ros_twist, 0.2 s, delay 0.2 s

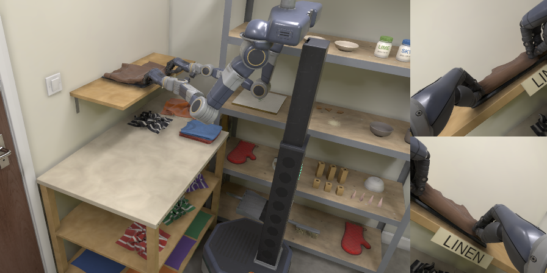R 658 -165 1155, 76 4 -65, 65 3 76, 0, tips 13 48 122, 22 48 125, 4 51 125, -12 47 122, -28 49 109. L 667 11 1153, 74 -20 -64, -62 17 -76, 0, tips 13 -48 121, 22 -48 125, 2 -48 125, -13 -47 122, -28 -49 109. Base. Camera -242 1466 1837, 32 -80 -50, -91 -41 7

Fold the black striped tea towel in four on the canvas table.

right_twist: {linear: {x: -0.076, y: -0.002, z: 0.003}, angular: {x: 0.00, y: 0.02, z: -0.02}}
right_gripper: {position: 0.000}
right_thumb: {thumb_x: -0.015, thumb_y: -0.185, thumb_z: 0.079}
right_index: {index_x: 0.014, index_y: 0.149, index_z: 0.051}
right_middle: {middle_x: -0.005, middle_y: 0.111, middle_z: 0.026}
right_ring: {ring_x: -0.005, ring_y: 0.081, ring_z: 0.007}
right_little: {little_x: -0.008, little_y: 0.073, little_z: 0.005}
left_twist: {linear: {x: -0.077, y: 0.001, z: 0.002}, angular: {x: 0.02, y: 0.04, z: 0.00}}
left_gripper: {position: 0.000}
left_thumb: {thumb_x: -0.017, thumb_y: 0.176, thumb_z: 0.075}
left_index: {index_x: 0.014, index_y: -0.139, index_z: 0.045}
left_middle: {middle_x: -0.007, middle_y: -0.119, middle_z: 0.028}
left_ring: {ring_x: -0.005, ring_y: -0.088, ring_z: 0.005}
left_little: {little_x: -0.008, little_y: -0.084, little_z: 0.005}
cmd_vel: {linear: {x: 0.000, y: 0.000}, angular: {z: 0.00}}
